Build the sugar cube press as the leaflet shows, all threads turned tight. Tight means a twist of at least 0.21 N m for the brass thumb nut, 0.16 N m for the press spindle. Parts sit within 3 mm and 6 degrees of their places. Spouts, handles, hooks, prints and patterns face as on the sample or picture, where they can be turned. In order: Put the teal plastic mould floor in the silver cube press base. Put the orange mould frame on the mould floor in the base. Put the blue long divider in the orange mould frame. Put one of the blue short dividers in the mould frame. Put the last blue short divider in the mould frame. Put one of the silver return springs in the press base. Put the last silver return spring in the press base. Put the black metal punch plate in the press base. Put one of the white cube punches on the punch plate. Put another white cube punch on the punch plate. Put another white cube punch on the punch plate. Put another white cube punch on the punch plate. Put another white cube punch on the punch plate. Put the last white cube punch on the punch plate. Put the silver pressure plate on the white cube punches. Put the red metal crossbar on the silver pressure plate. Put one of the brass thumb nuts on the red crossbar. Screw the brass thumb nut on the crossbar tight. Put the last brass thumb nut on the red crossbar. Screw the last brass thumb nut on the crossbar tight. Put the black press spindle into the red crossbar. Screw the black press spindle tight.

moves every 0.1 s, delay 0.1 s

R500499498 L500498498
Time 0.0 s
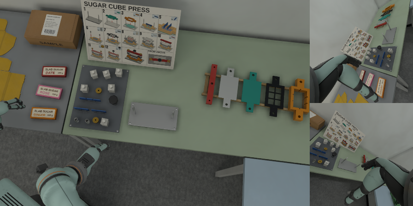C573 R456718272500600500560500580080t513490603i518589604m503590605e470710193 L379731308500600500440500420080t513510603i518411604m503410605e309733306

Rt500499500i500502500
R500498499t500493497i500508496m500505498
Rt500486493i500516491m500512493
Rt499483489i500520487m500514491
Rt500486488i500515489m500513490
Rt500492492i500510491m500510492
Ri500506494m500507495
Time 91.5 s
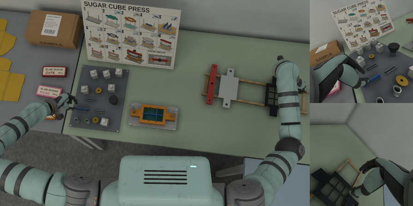C573 R645781354500600500598500482053t513506605i518572606m504573605e620746283 L413797337542590490487495401006t513474604i513447606m506463562e374711264

L500503499
L500500498
hold
hold
hold
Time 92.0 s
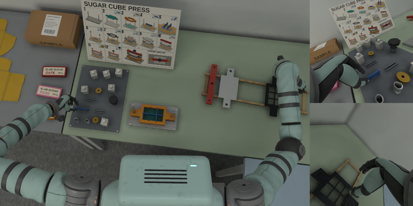C573 R645781354500600500598500482053t513506605i518572606m504573605e620746283 L413799337542590490486496401006t513474604i513447606m506463562e374712264

hold
hold
hold
L501498499
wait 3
L500505499
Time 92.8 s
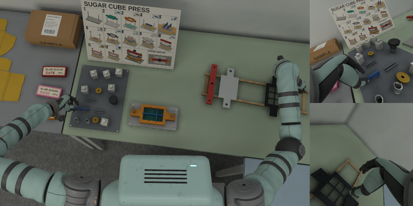C573 R645781354500600500598500482053t513506605i518572606m504573605e620746283 L414799337542590490486496401006t513474604i513447606m506463562e374712265

L500511500
L500512500
L500511500
L501506499
L500501499
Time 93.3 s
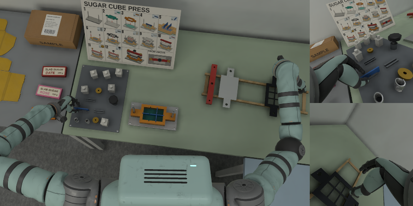C573 R645781354500600500598500482053t513506605i518572606m504573605e620746283 L414805337542590490486496401006t513474604i513447606m506463562e375717266

hold
Lt500498500i500504500
Lt500496500i500506500
Lt500496500i501506500
Lt500496500i501507499
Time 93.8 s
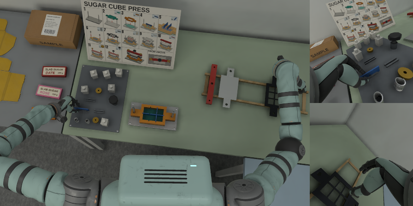C573 R645781354500600500598500482053t513506605i518572606m504573605e620746283 L414805337542590490486496401001t513471604i513452606m506463562e375717266

Lt500496500i501506499
Lt500496500
Lt500499500i500501500
Lt501496498i501505498m500500499
Lt501492497i502509496m500500497
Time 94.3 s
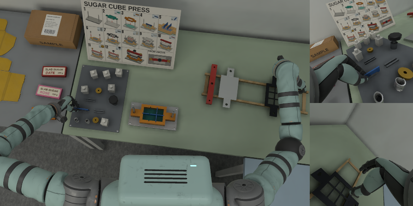C573 R645781354500600500598500482053t513506605i518572606m504573605e620746283 L414805337542590490486496401000t513469604i514456605m506463562e375717265

Lt501490496i502510495
Li501509496m500500497
Lm500500497
hold
L500498499m500500497
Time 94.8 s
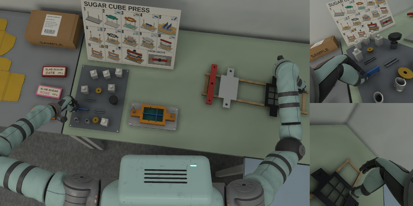C573 R645781354500600500598500482053t513506605i518572606m504573605e620746283 L414805337542590490486496401000t513468604i514457605m506463557e375717266

L500496499
L500492499
L500486499i502510496m500500498
L500478499
L501465499
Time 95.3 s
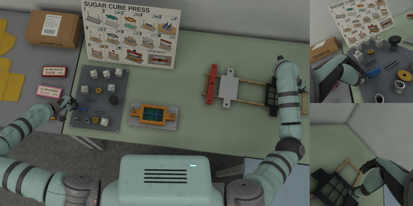C573 R645781354500600500598500482053t513506605i518572606m504573605e620746283 L413799337542590490487496401000t513467604i514457605m506463554e374712265

L501453499m500499498
L500446499
L502445499499501500500
L512451499499504500500
L523462499500508500500
